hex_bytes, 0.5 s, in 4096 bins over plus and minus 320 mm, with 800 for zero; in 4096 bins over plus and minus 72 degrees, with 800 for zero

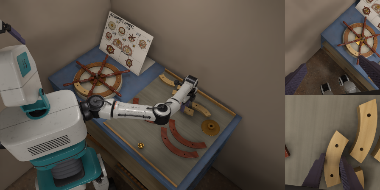R 271 1283 865, 0 100 0, 68 0 73, 35. L -627 781 882, 12 93 35, 97 -19 16, 128. Base. Camera 1311, 0 80 60, 100 0 0

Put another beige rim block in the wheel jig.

88E7CB6727FB8017BDFF8800800800800800800000800800800
